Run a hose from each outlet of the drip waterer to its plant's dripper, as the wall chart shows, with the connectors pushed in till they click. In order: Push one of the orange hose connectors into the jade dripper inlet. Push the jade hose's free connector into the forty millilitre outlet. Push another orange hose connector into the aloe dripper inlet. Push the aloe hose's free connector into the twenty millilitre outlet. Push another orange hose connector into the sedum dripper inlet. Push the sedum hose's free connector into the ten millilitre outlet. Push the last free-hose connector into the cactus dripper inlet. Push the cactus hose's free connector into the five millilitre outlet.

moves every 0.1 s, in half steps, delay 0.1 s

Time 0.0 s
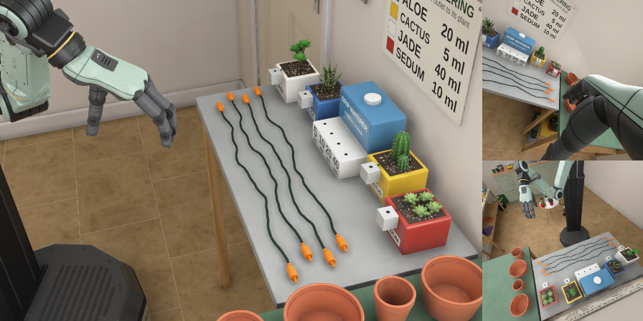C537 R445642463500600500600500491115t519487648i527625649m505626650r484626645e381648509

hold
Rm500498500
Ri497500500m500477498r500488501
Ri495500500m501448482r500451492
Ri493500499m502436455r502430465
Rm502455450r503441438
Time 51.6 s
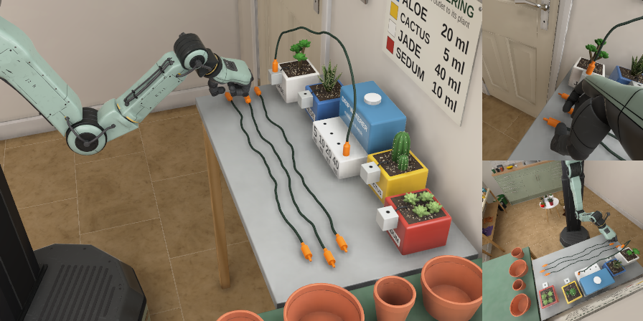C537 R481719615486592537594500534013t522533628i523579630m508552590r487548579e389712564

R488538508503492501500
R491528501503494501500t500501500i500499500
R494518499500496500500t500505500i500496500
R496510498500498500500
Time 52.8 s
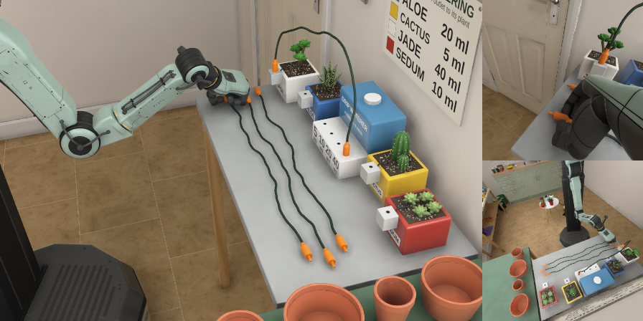C537 R479726616484591537592500540003t523539628i524571630m508552590r487548579e386713563

Rt501511495i502488494r500500496
Rm500500496
R500500500t501512495i502488494m500500496r500500497
R500494500m500500496r500500497
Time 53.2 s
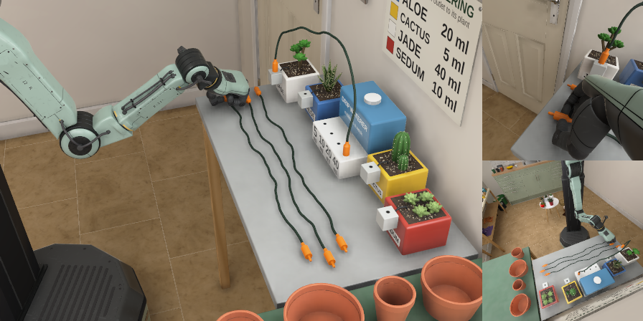C537 R479726616484591537592500540001t523540627i524569630m508552585r487548575e386713563

R500482500t501510497i502490496m500500496r500500497
R500472500t501506498i501494497m500500496r500501497
R500472500t501505499i501495498m500500496r500501497
R500480500m500500497r500501497
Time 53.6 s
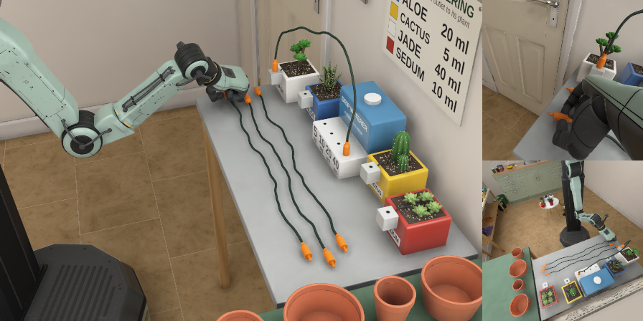C537 R479722616484591537592500540002t522540628i524569630m508553580r487549571e388712563

R500490500m500501497r500501497
Rr500501498
hold
Rm500501499r500502499
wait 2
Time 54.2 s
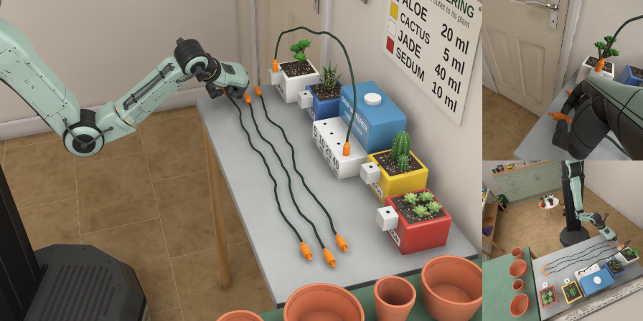C537 R479720616484591537592500540003t523540628i525569631m508554576r487551567e389712563

R497488499497496495500t501508496i501492495m500500501
R492474498491492487500t501509496i502491495
R493456493484488477500t501510496i502490495
R499442488480482470500t501511496i502489495
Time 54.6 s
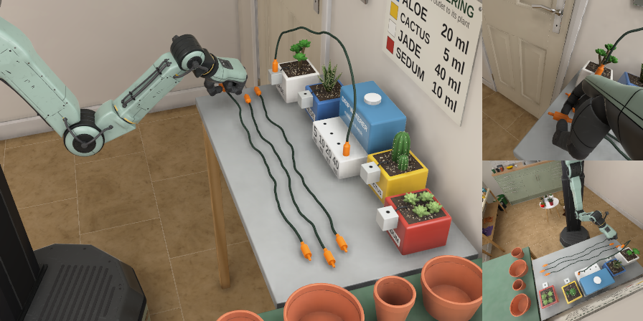C537 R478716615489594532590495543002t523540628i525569630m508554576r487552567e389712564

R515432483476476463500t502513494i502487493m500500499
R530428477473474460500t502515493i503485492
R542426472472474458500i503486492
R545426470472476458500t501510496i501490495m500500499
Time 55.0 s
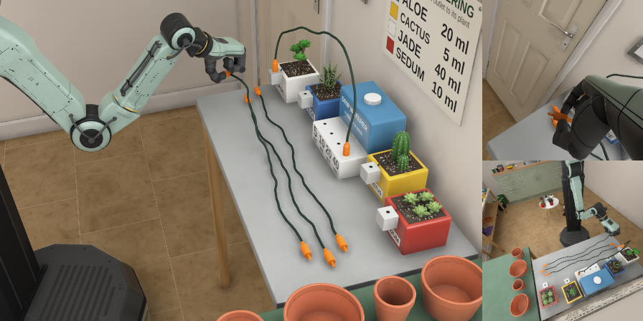C537 R485699609517598512575479563002t522541628i527568631m508554575r487552567e396708566

R545428470472476458500t502511495i499490494
R547430469471474457500t502510496i500490495
R553442467473474456500t502512495i502489494m500500501
R557460467474474457500t502514493i503487492
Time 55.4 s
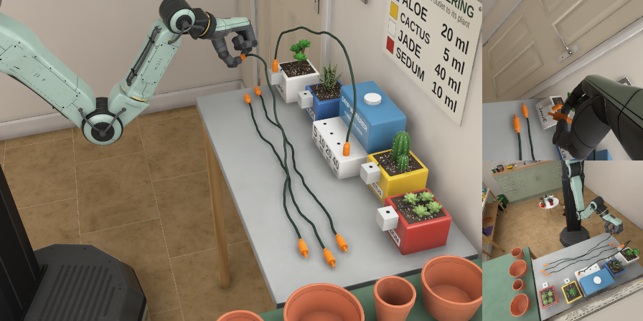C537 R495685603544590499555474579002t522540628i524569631m508554575r487552567e402705566

R564484467472474458500t502517492i503485491
R570504465471476457500t503518491i504483490
R576518466473476456500t503520490i502481488
R576528466474476457500t504521489i503480487
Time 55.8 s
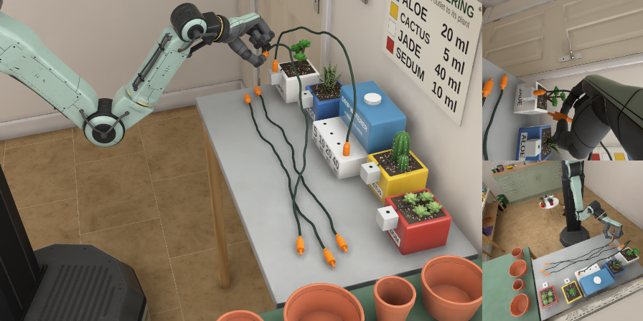C537 R512681595571570493530479593001t522541628i524569630m508554576r487552567e404704562

R576534466476476461500
R574534467477478462500
R564532474482484469500
R548528482488488479500
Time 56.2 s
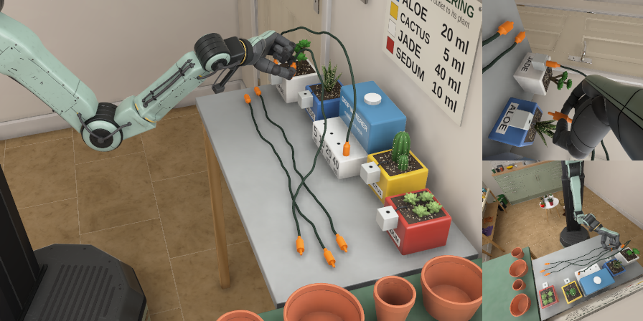C537 R529687587589546496509491599001t523541628i524569630m508554576r487552567e405704557

R529518493495494489500
R513512498498498497500
R504506499t503519490i504481489
R502504499t502515493i503485492m500500499r500500499
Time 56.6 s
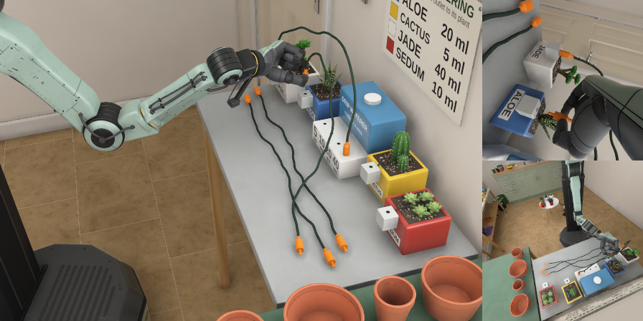C537 R535690586592540498505495600001t523541628i524569630m508554576r487552567e406703556

Rt502511495i502489494m500501498r500501499
Rt502509496i502491495m500500499
hold
Ri502490495r500499501
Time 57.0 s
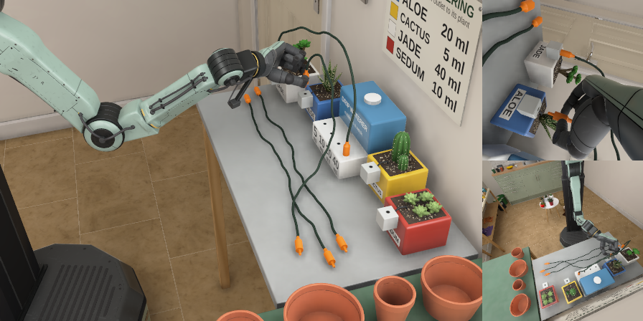C537 R535691586592540498505495600002t523541628i525569631m508554575r487553566e406703556

hold
hold
hold
hold
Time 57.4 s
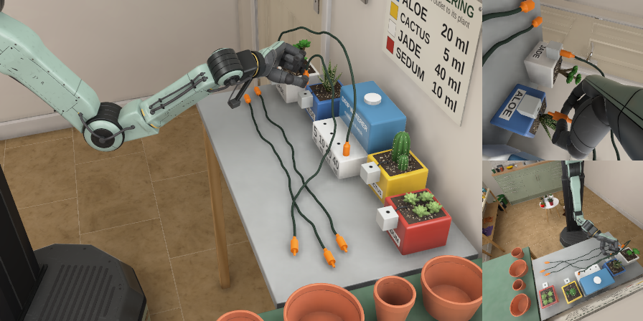C537 R535691586592540498505495600002t523541628i525569631m508554575r487552567e406703556

hold
hold
hold
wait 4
R501502502499500496500
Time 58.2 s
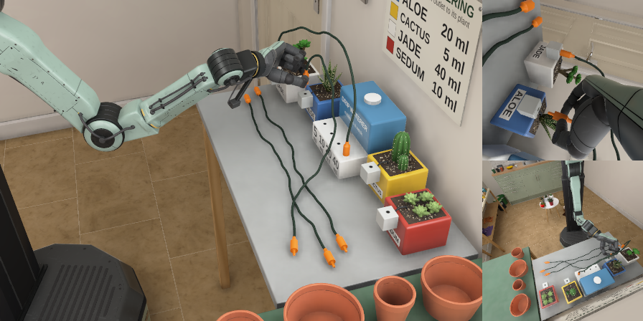C537 R535691586592540498505495600002t523541628i525569631m508554575r487552567e406703556

R501504502497500492500
R498510501497500492500
R498514501498500494500
R500514500
